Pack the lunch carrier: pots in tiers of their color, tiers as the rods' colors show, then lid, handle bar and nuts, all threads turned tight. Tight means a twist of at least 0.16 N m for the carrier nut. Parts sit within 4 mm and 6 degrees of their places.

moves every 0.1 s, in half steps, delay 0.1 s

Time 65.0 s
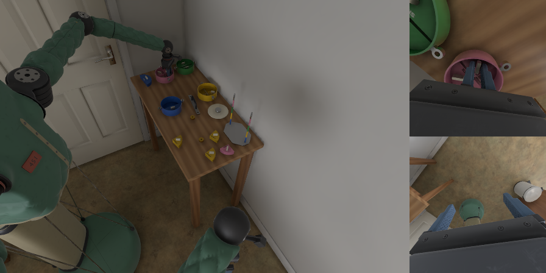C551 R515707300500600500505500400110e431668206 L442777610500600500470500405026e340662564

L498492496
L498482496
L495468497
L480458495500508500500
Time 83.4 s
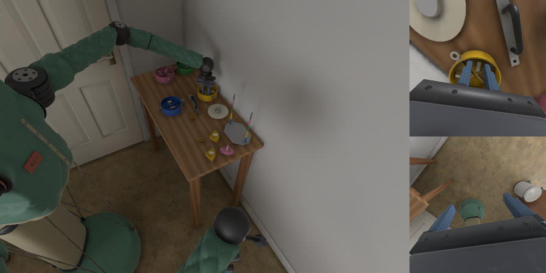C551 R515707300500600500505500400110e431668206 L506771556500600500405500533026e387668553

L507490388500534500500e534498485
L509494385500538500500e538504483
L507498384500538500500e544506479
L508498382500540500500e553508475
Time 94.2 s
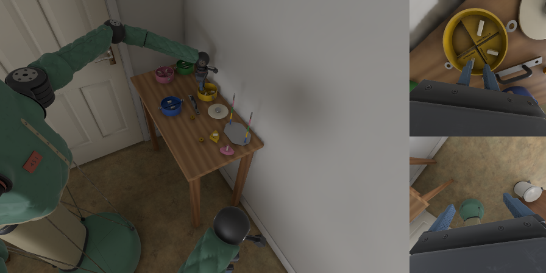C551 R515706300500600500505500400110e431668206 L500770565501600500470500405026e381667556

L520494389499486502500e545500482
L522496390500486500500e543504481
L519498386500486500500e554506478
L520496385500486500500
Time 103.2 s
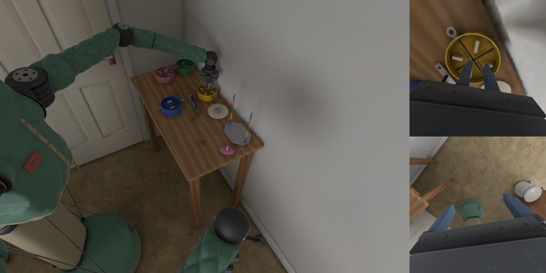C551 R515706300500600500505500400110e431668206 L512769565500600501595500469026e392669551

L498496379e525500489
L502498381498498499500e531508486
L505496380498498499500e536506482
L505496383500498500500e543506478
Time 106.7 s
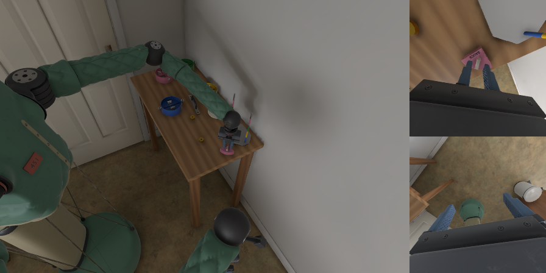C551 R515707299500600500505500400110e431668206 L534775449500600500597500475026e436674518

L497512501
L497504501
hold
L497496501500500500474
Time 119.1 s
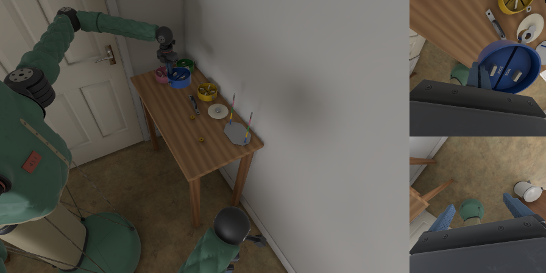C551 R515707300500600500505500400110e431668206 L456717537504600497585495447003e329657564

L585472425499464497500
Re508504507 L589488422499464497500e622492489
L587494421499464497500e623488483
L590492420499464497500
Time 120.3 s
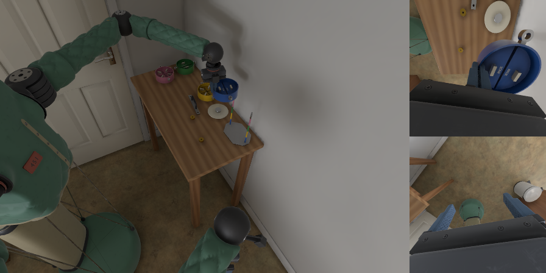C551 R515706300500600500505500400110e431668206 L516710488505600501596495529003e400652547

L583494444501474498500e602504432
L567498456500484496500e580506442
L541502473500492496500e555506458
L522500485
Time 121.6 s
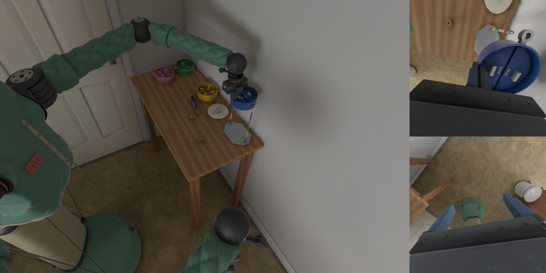C551 R515707300500600500505500400110e431668206 L537712473505600502588495548003e422652533

hold
hold
hold
L498508499
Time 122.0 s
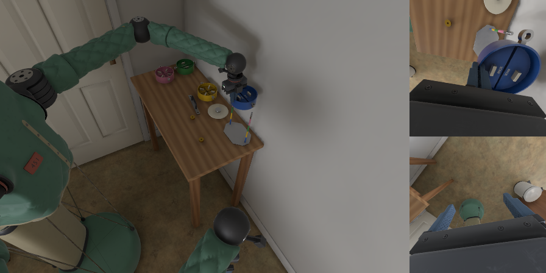C551 R515707300500600500505500400110e431668206 L537712474506600502587494548003e421652533

L498522499502500501500
L500536500
L503540499
L500532500
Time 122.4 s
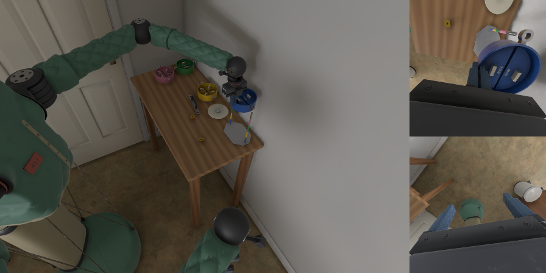C551 R515707300500600500505500400110e431668206 L538717474504600503588495548003e422654533

L498518499
L497510498
L495510497
L496512500e518510485
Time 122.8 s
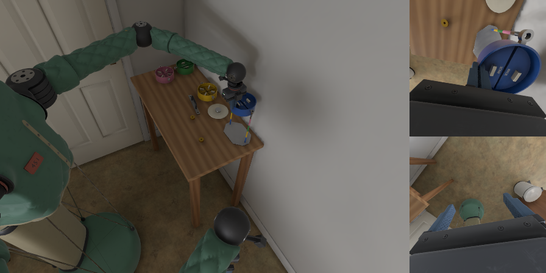C551 R515707300500600500505500400110e431668206 L538724474504600503588495548003e423657532

L497512501e518508485
L498510499e518508485
L497512498e518514485
L498508499e518512485
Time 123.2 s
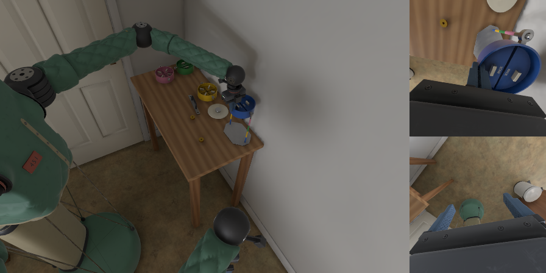C551 R515707300500600500505500400110e431667205 L538728474504600503588495548003e423658532

L498510499e518508485
L497520498500500500500
L498528499
L498546499500500500500
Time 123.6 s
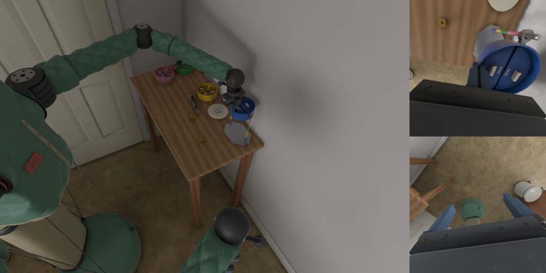C551 R515707300500600500505500400110e431668206 L538732474504600502588495548003e423660532

L498560499
L498566499500500500500e522536478
L497566501e522532478
L497566501500500500500e523534476
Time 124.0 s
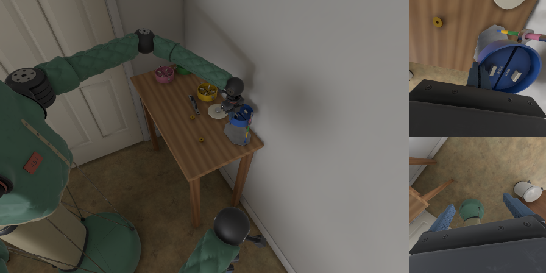C551 R515707300500600500505500400110e431668206 L538745474502600502588497548003e425666530

L497566501e524538475
L498566499e525538473
L498564499500500500500e526538471
L498560499e523538472
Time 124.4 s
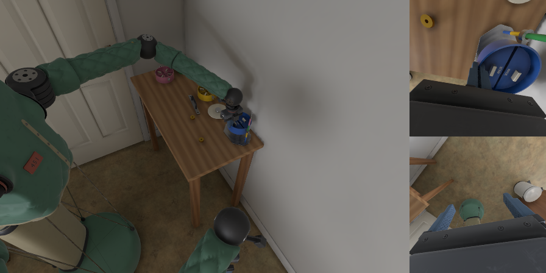C551 R515707300500600500505500400110e431667206 L538761474501600502588498548003e426672528

L498554499e519536474
L497536501e517528478
L497520498498500499500e519520479
L498504499
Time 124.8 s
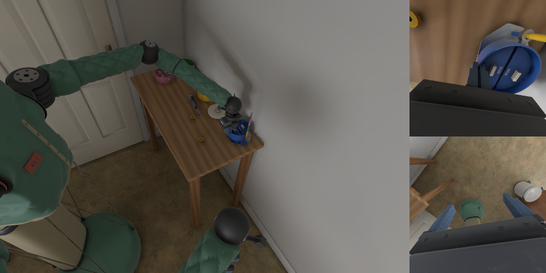C551 R515707300500600500505500400110e431667206 L538774474500600501588499548003e428678526

L497496501501500498500
hold
hold
L498498499502500501517
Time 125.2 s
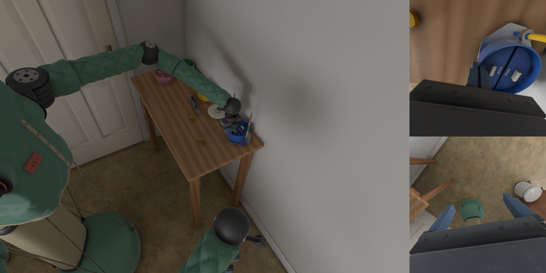C551 R515707300500600500505500400110e431668206 L538775474501600500588499548003e428678525

hold
L498498499500500500500
hold
L497496501
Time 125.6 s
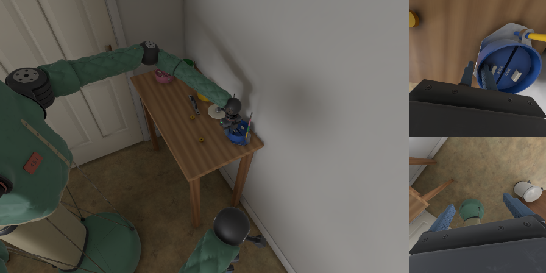C551 R515707300500600500505500400110e431668206 L538775474500600500588500548020e428678525

L497484501
L495472501
L483466509
L467466518
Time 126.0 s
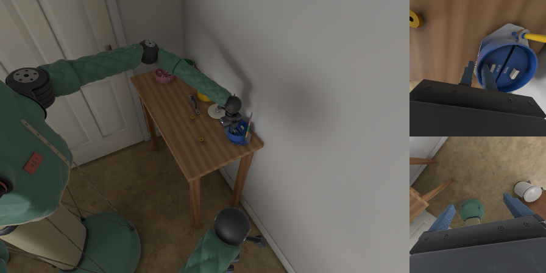C551 R515707300500600500505500400110e431668206 L537772474500600500588500548020e428677526

L441476538499500502500
L424490555e447492543
L417498575e441492547
L426498584500502500500e441496542
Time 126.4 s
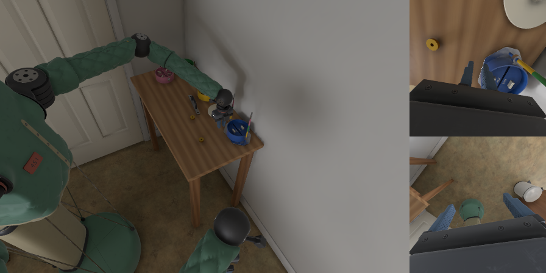C551 R515707300500600500505500400110e431668206 L524768483500600500588500548020e417674536

L434498594e438498540
L442498596e443498534
L448498602500502500500e445496531
L454498603e454496524
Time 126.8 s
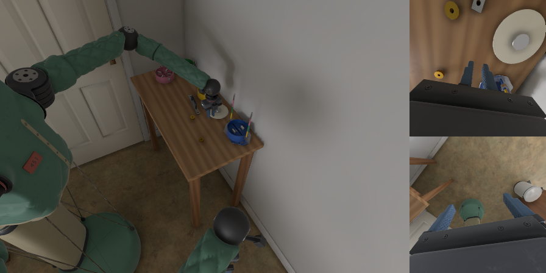C551 R515707300500600500505500400110e431668206 L511768504500600500588500547020e400671547

L460496604e462500517
L465496604e469496514
L467496608500502500500
L470494608
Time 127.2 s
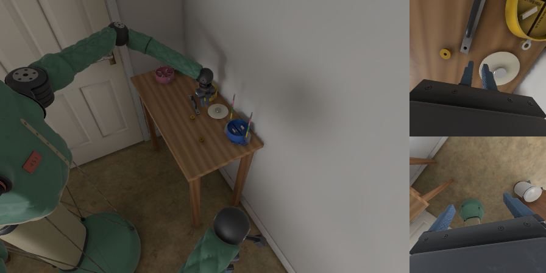C551 R515707300500600500505500400110e431667206 L503769528500600500589500546020e387669553

L471494606
L472496600502502501500
L475496587
L479496569e503500499
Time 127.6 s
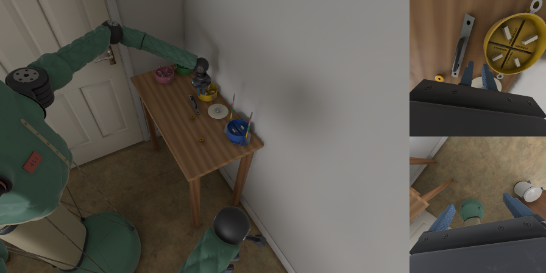C551 R515706300500600500505500400110e431668206 L497768551499600500589501545020e378669556

L485496547
L492494526
L494496510
hold
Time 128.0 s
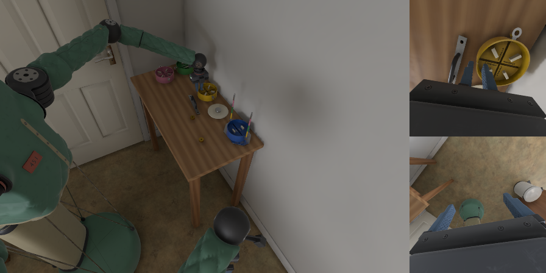C551 R515707300500600500505500400110e431668206 L495768561499600500589500545020e375668557

hold
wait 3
L499494497
L500494496
hold
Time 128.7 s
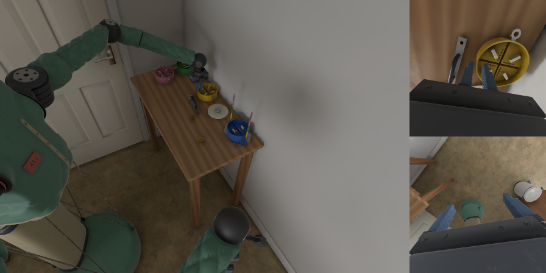C551 R515706300500600500505500400110e431668206 L495768561499600500589500545020e375668557

hold
L497496498
hold
L497504498
L497514498501500498500
L496526500
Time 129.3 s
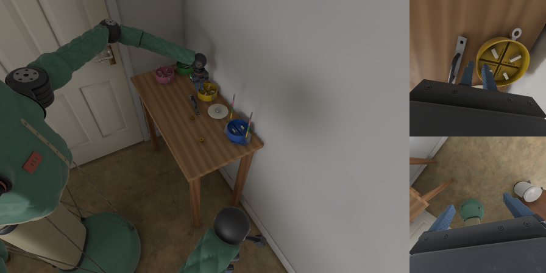C551 R515706300500600500505500400110e431668206 L495769560499600500589500545020e375668557

L496532500
L497528498
L497518498
hold
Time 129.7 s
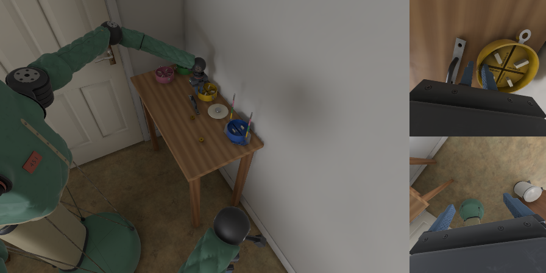C551 R515707300500600500505500400110e431668206 L494776561500600500589500545020e376670557

hold
L499494497500500500480
L499496497
hold
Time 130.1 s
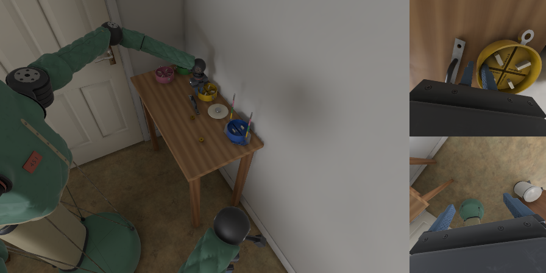C551 R515706300500600500505500400110e431668206 L494777561500600500589500545020e377671557

hold
hold
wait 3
L498482499501500498500
L498462499500500496500
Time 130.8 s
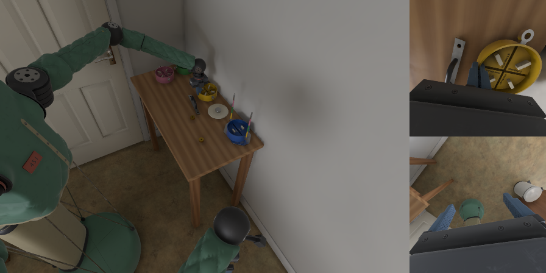C551 R515707300500600500505500400110e431668206 L494777560500600500589500545003e377671557

L499428497501500494500
L499398497503500495500e490474506
L501378494503500495500e490468506
L503374488503498495500e491474504
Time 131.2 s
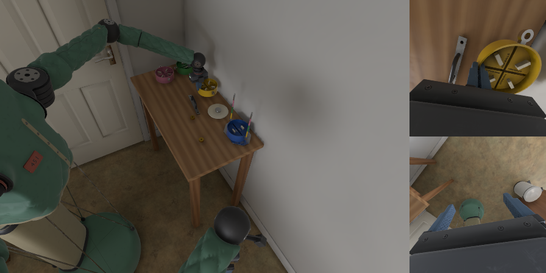C551 R515707300500600500505500400110e431668206 L494764561502600501589498545003e372667558

L506372482503498495500e496476502
L510374478e510478499
L516376468e521480496
L521384456
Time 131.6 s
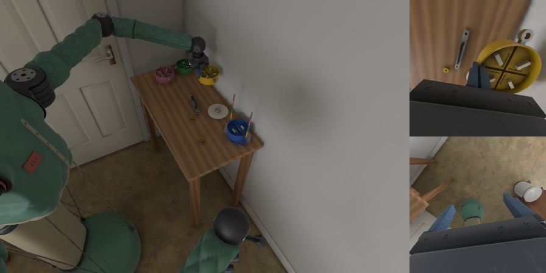C551 R515706300500600500505500400110e431668206 L496738557505600502589495546003e367660560

L528392440
L534404425501498498500
L543430409
L549456399e578488473
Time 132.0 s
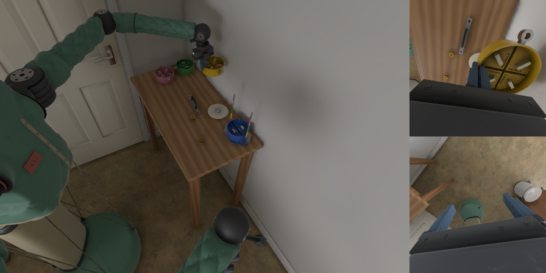C551 R515707300500600500505500400110e431668206 L502715545504600503588495546003e373656559

L552476389e584488470
L553486388
L552494387
L551494391499498497500
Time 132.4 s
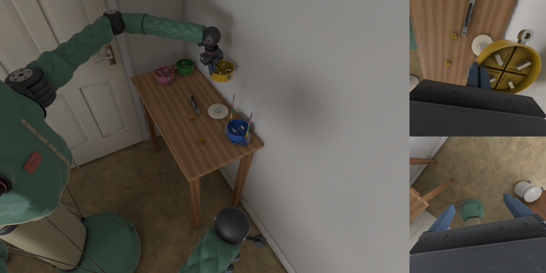C551 R515707300500600500505500400110e431668206 L514710522504600503588495547003e388654553

L551494391e592502454
L551492388e592496449
L550492390502500497500e592498445
L551494391e596502438
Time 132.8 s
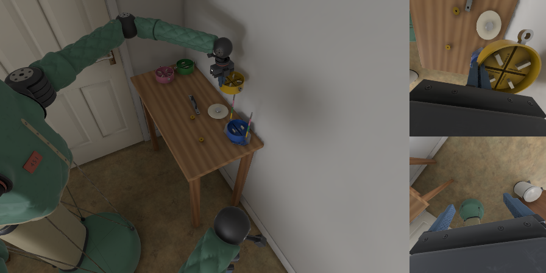C551 R515706300500600500505500400110e431667206 L525710498504600502588495548003e404654545

L545496406e585502441
L535498423
L520500449
L510502471
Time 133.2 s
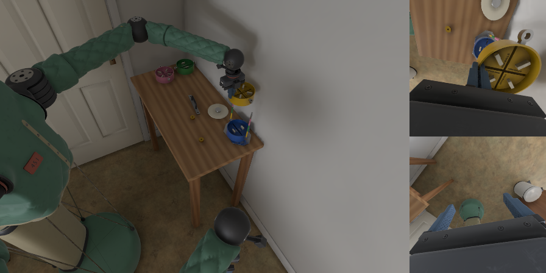C551 R516707300500600500505500400110e431668206 L536711478505600503588495548003e419654535

L502500489
hold
hold
hold
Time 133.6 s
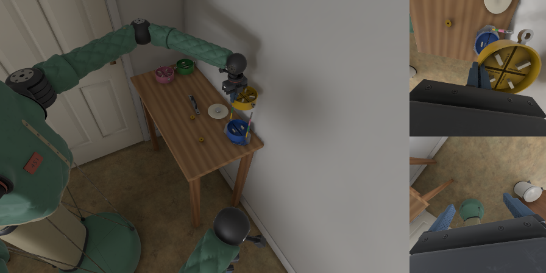C551 R515706300500600500505500400110e431668205 L537712473505600502588494547003e422654533

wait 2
L497494501
L496494502502498497500
hold
L497494501501500498500
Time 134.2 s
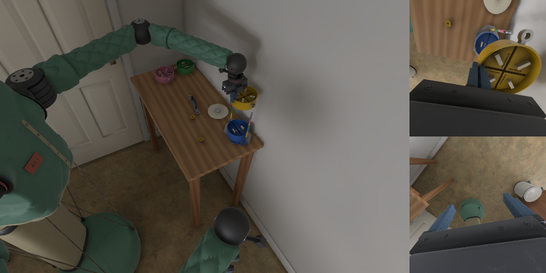C551 R515707300500600500505500400110e431668206 L537712474505600503588494548003e422654533

hold
hold
L498508499
L500524500
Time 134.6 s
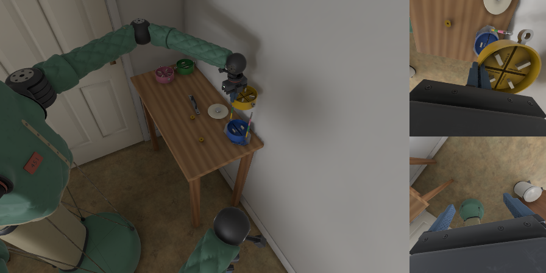C551 R515707300500600500505500400110e431668206 L537712474505600503588494548003e422654533

L500536500
L500540500
L498534499e522518483
L498520499e522512483
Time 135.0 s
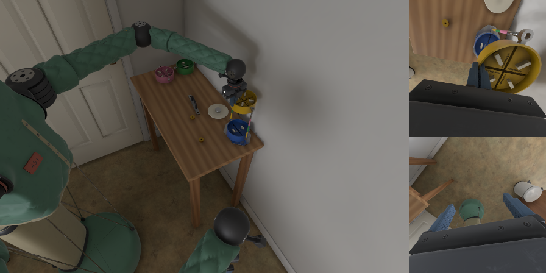C551 R515707300500600500505500400110e431668206 L538720474505600503588494548003e422658533

L497510498501500498500e518510485
L494512499e521512484
L498512499e522512483
L498510499500500500500e522512483
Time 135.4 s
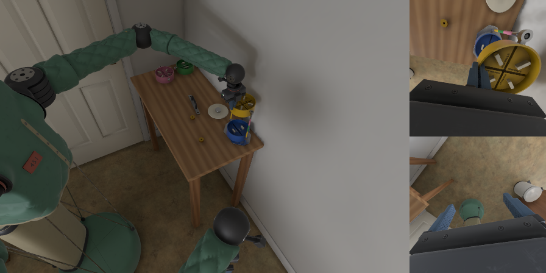C551 R515707300500600500505500400110e431668206 L538725474505600503588494548003e422659533

L498510499e518508485
L496512500
L497508498
L498510499
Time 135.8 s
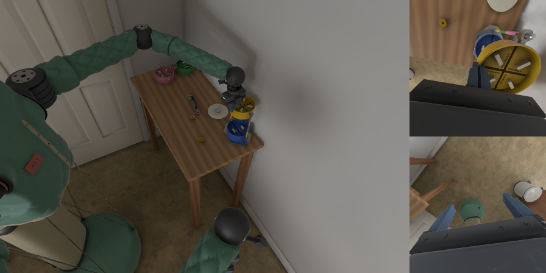C551 R515707300500600500505500400110e431668206 L538729474504600503588495548003e423661532

L498526499
L500542500500500500500
L500556500
L498566499500500500500e522532478
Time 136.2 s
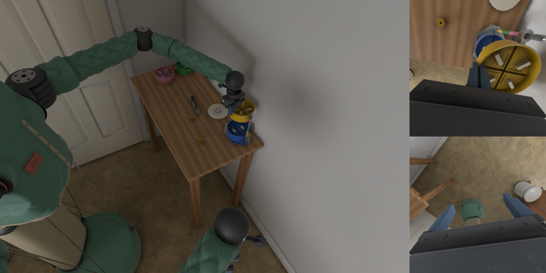C551 R515707300500600500505500400110e431668206 L538736474504600502588496548003e423664532

L498568499500500500500e523532476
L497568501500500500500e527536474
L497566501500500500500e524538475
L498556499500500500500e524532475
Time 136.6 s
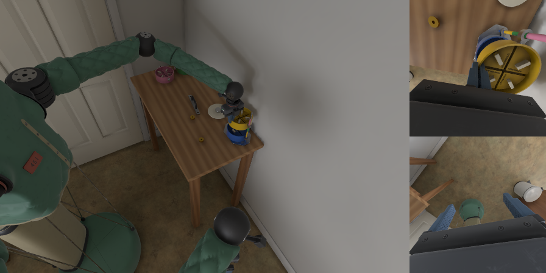C551 R515707300500600500505500400110e431668206 L538752474502600502588498548003e425670530

L498540499
L497524501
L498506499
hold
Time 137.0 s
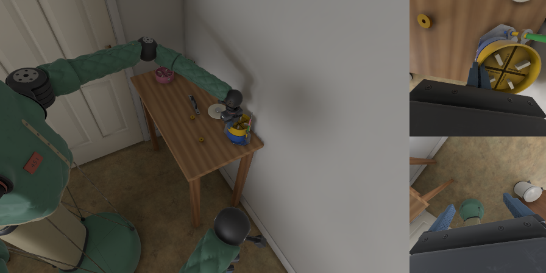C551 R515707300500600500505500400110e431668206 L538763474501600501588499548003e426674528

L498496499498500499500
hold
hold
L497500501500500500517
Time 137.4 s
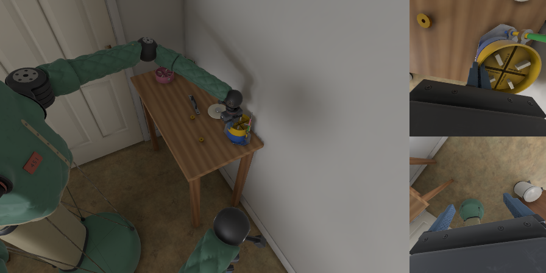C551 R515707300500600500505500400110e431668206 L538763474501600501588499548003e426674528

hold
hold
hold
L497494501
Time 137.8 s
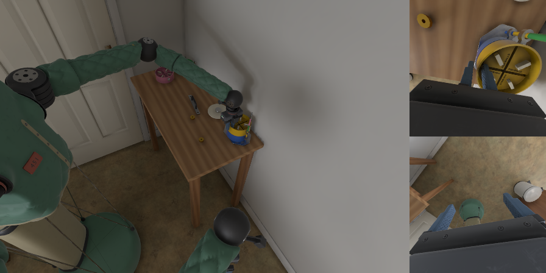C551 R515707300500600500505500400110e431668206 L538763474500600501588499548020e426675527

L498482499
L496466500497500501500
L482450508499502502500
L461442519500506500500
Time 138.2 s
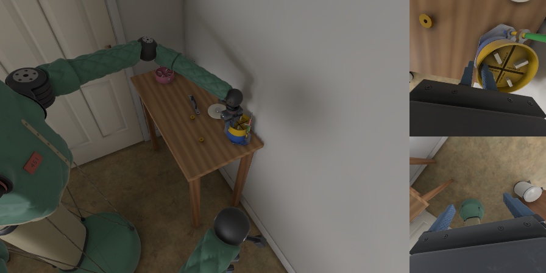C551 R515707300500600500505500400110e431668206 L538760474500600500588500548020e426674528

L434454538500514500500e457478538
L410474559500522500500
L412488576500528500500
L424496592499532502500
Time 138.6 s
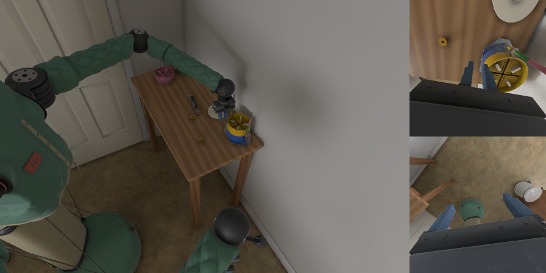C551 R515707300500600500505500400110e431667206 L525751482501600501592499538020e413668539

L435500604499534502500e437494537
L447500608499532502500
L453496609500532500500
L456496611500532500500
